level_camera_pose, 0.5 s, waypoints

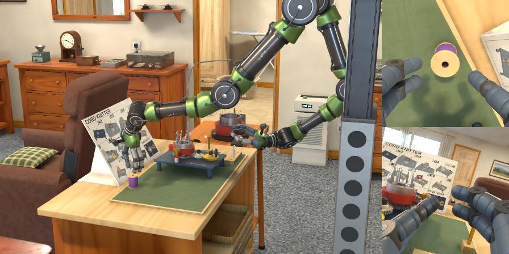R 181 644 2143, -94 -25 25, 33 -35 88, 14, tips 0 -16 146, 12 15 147, -12 15 146. L -237 701 1881, 2 100 -3, -58 3 81, 52, tips 0 35 146, 12 -34 147, -12 -34 147. Base. Camera 795, 0 28 96, 100 1 0
R545661786406475525533465588014t500500500i500500500m500500500 L441675720502600497442503581052t500500500i500500500m500500500 B500500500

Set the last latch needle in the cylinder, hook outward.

R556679787408503539539499592014i500499500m500501501 L441675720501600497442503582051 B500501500
